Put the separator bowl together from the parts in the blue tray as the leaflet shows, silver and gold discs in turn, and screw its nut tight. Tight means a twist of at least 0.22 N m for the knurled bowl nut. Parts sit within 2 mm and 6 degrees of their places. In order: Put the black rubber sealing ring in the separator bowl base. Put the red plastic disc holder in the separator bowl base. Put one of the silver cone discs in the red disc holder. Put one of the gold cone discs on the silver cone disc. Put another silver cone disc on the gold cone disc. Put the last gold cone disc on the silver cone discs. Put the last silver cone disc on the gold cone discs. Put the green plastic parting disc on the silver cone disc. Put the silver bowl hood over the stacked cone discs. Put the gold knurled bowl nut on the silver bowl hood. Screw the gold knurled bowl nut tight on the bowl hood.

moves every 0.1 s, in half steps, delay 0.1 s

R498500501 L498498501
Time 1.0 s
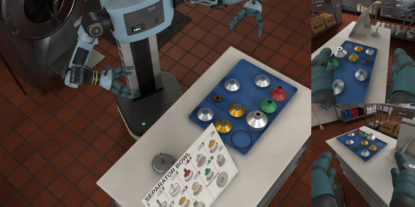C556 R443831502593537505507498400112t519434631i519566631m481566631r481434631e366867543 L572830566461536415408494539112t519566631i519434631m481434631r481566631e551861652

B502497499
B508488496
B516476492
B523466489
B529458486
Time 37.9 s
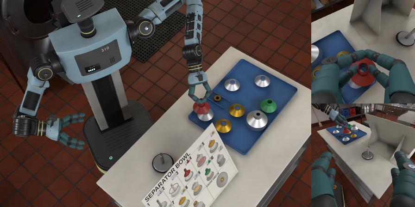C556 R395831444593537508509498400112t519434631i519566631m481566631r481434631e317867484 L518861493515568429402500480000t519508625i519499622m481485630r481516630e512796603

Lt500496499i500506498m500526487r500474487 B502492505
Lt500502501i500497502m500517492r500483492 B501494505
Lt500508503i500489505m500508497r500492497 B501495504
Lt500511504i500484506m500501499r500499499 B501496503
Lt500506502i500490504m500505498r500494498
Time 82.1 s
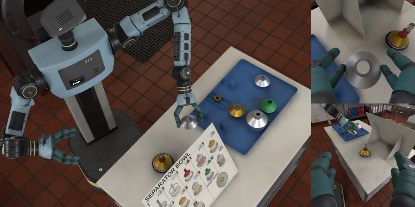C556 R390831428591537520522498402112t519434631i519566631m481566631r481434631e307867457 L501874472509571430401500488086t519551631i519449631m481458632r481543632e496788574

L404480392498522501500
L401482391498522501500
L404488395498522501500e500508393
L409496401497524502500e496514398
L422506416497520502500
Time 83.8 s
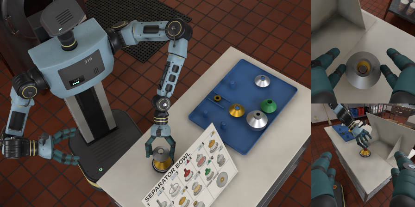C556 R390831428591537520522498402112t519434631i519566631m481566631r481434631e307867458 L471876438493571430401500510086t519551631i519449631m481458632r481543632e497796537

hold
hold
hold
L498512501
L498526501
L498540501e501522484
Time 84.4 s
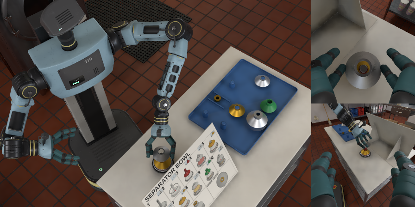C556 R390831428591537520522498402112t519434631i519566631m481566631r481434631e307867458 L471877438493571430401500510086t519551631i519449631m481458632r481543632e497796538

L498546501e493514470
L498548501e488500467
L498538501e487498470
L498524504e492498479
Le494498489
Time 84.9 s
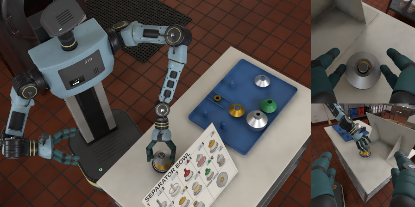C556 R390832428591537520522498402112t519434631i519566631m481566631r481434631e307867458 L471886438493571430401500510086t519551631i519449631m481458632r481543632e496799533

hold
hold
L501498502500500500500
hold
hold
R500504503e500506497 L498504501e498504497
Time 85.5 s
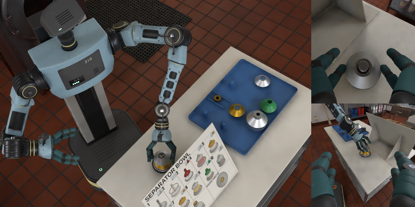C556 R390831428591537520522498402112t519434631i519566631m481566631r481434631e307867458 L471887438493571430401500510086t519551631i519449631m481458632r481543632e496799532

R500516503e500518497 L498516501e498518497
R500532503e500534497 L500532503e499534498
R500540503e500542497 L500540503e499542498
R500536503e502538499 L500538503e499538498
R500522503 Le499524498
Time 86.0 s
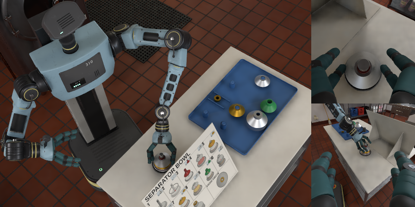C556 R390837428591537520522498402112t519434631i519566631m481566631r481434631e307872458 L471892438493571430401500510086t519551631i519449631m481458632r481543632e496803532

hold
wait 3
Lm500504500r500496500
Lm500499500r500501500
Lt500503500i500497500m500498500r500503500
Lt500501500i500498500m500497500
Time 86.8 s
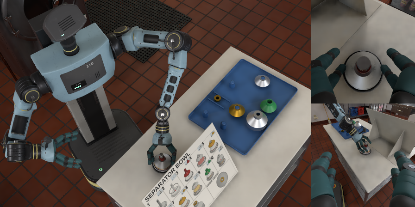C556 R390839428591537520522498402112t519434631i519566631m481566631r481434631e307875457 L471894438493571430401500510086t519551631i519449631m481457632r481544631e496806532

Li500499500m500498500
Lt500499500m500493500r500506500
Lm500493500r500506500
hold
hold
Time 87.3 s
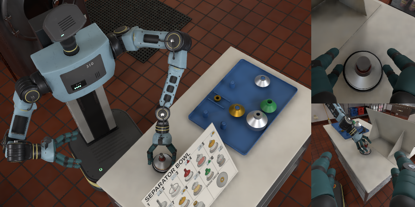C556 R390839428591537520522498402112t519434631i519566631m481566631r481434631e307875457 L471894438493571430401500510088t519552631i519448631m481450632r481550632e496806532

hold
L501474502500498500500i500502500m500500499r500500499e498486504
L501446502500496500500t500495500i500508501m500507500r500493500e496468515
L501412502500494500500t500500499i500501500m500499500r500501500e493450528
L503394508500492500500t500500499m500499500r500501500e492442539
L518394527500490500500t500502500e502454566
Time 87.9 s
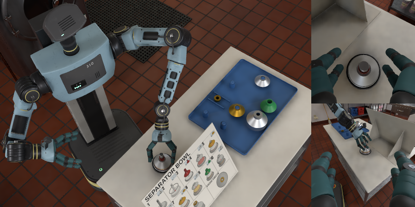C556 R390839428591537520522498403112t519434631i519566631m481566631r481434631e307875458 L471885438494571430400500508083t519550631i519451631m481451631r481549631e495802534

L538408551500488500500e510468590
L562442579498488501500e517490612
L577476597498490501500
L585502606499490498500
L587514610500490500500
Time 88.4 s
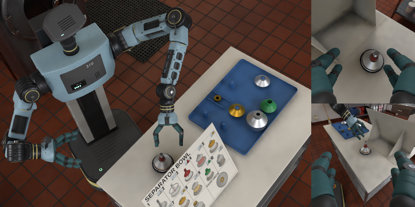C556 R390839428591537520522498403112t519434631i519566631m481566631r481434631e307875458 L482871451500570429400500500086t519551631i519449631m481449631r481551631e498796553

L590518610500490500500
L592518606500490500500e487538620
L595520601500488500500e479528603
L599520596500488500500e474508579
L607518590500488500500e475506564
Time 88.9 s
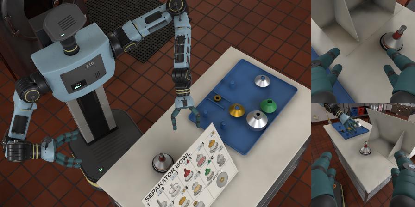C556 R390839428591537520522498403112t519434631i519566631m481566631r481434631e307875457 L502874472505569428400500493086t519551631i519449631m481449631r481551631e497803579

L614518585500488500500e479516556
L622518579500488500500
L625518574500488500500
L628518567500490497500
L630518560500490497500
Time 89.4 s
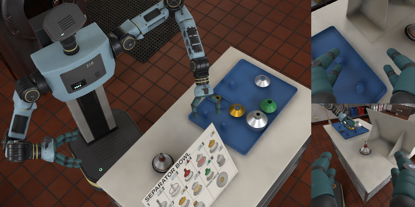C556 R390839428591537520522498403112t519434631i519566631m481566631r481434631e307874458 L526878488510569428401499485086t519551631i519449631m481449631r481551631e493808592

L632518556500488497500
L631520555500488500500
L620526550500488500500
L602536543499490498500
L575544534500492497500
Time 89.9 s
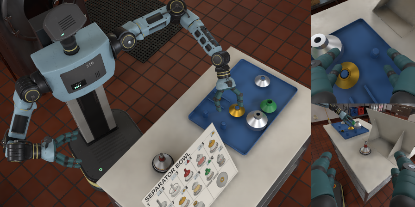C556 R390839428591537520522498402112t519434631i519566631m481566631r481434631e307874458 L552882498515568429402499479086t519551631i519449631m481449631r481551631e495819592

L550550523
L528552514
L514554509
L506552505
L501544504
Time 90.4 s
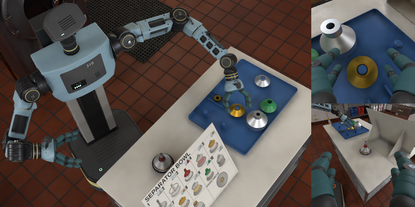C556 R390839428591537520522498402112t519434631i519566631m481566631r481434631e307874458 L561893502517568429403500477086t519551631i519449631m481449631r481551631e496829588

L500530503
hold
hold
hold
hold
hold
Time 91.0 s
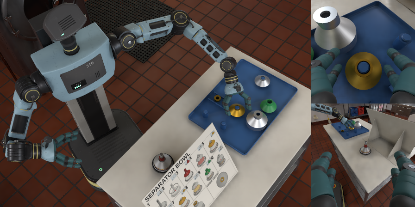C556 R390839428591537520522498403112t519434631i519566631m481566631r481434631e307874458 L562898502517568429403500476086t519551631i519449631m481449631r481551631e497833587

hold
L496496501
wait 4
L498500501
hold
hold
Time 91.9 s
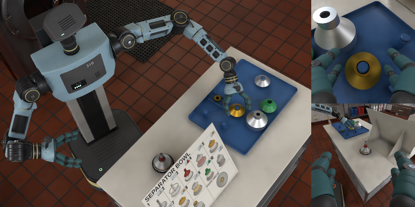C556 R390839428591537520522498403112t519434631i519566631m481566631r481434631e307874458 L561898502517568429403500476086t519551631i519449631m481449631r481551631e497832587

hold
Lm500506500r500494500
Lm500510501r500490501
Lm500510501r500490501
Lm500508500r500492500
Lm500508500r500493500
Lm500509500r500492500
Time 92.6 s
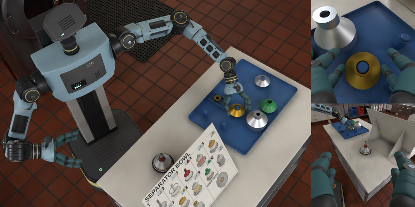C556 R390839428591537520522498402112t519434631i519566631m481566631r481434631e307874458 L561898502517568429403500476086t519551631i519449631m481456632r481544632e497833587

hold
Lm500508500
Lr500492500
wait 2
R497494500 L498494501
R497482500e500482497 L498480501e498486501
R497464500e499464498 L498462501e498468501
R497446502e500448497 L497444502e498450501
R497436502e501440494 L496432501e500442503
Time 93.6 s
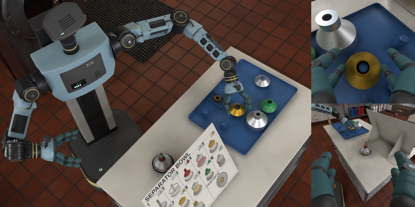C556 R390836428591537520522498403112t519434631i519566631m481566631r481434631e307872457 L562896502518569429403500476086t519551631i519449631m481457632r481543632e497830587

R497436502e501440494 L497432500e500440503
R497440500e500442497 L497438500e500444500
R497448500e500446503 L498448501e500448497
R497462500e500456507 L498462501e500460497
R498480501
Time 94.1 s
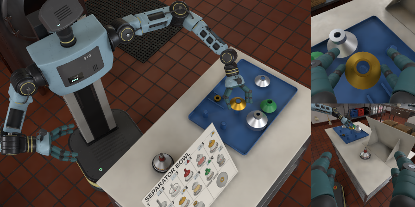C556 R390824428591537520522498403112t519434631i519566631m481566631r481434631e307860456 L561883502518569429403500476086t519551631i519449631m481457632r481543632e497818587

hold
hold
hold
hold
L480486493
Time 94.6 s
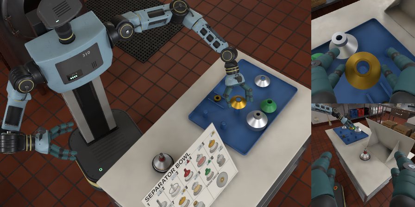C556 R390821428591537520522498402112t519434631i519566631m481566631r481434631e307857457 L561881502517569429403500476086t519551631i519449631m481457632r481543632e497816587

L456476481500502500500
L422472466500508500500
L394474452500512500500
L378482444498514501500
L369488438498514501500
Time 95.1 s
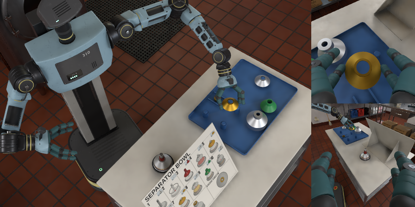C556 R390821428591537520522498403112t519434631i519566631m481566631r481434631e307857457 L549877496515569429402501480086t519551631i519449631m481457632r481543632e496809589

L368490437498514501500
L367492432498516501500
L369492428498516501500
L371492424498514501500
L374492419498514501500
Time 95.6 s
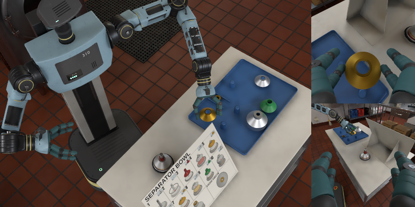C556 R390821428591537520522498402112t519434631i519566631m481566631r481434631e307857457 L522876483507569428401500490086t519551631i519449631m481457632r481543632e496807590

L381490414500512500500
L386490411500512500500
L390490407499512498500
L393490403497512500500
L393490400497512500500
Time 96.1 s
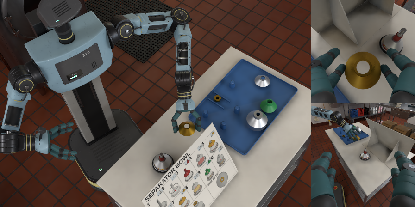C556 R390821428591537520522498402112t519434631i519566631m481566631r481434631e307857457 L498874465501569427400500499086t519551631i519449631m481457632r481543632e496825582

L395492399498514501500
L399496401500514500500e480572390
L411498412500512500500
L425502426499510498500
L442508446
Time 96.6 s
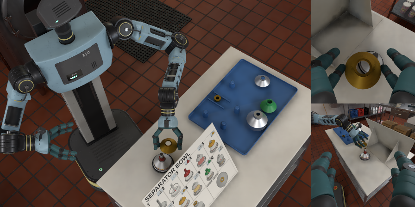C556 R390821428591537520522498402112t519434631i519566631m481566631r481434631e307857457 L477874444494569427400500508086t519551631i519449631m481457632r481543632e493843561

L460512463
L476510478498502501500
hold
hold
hold
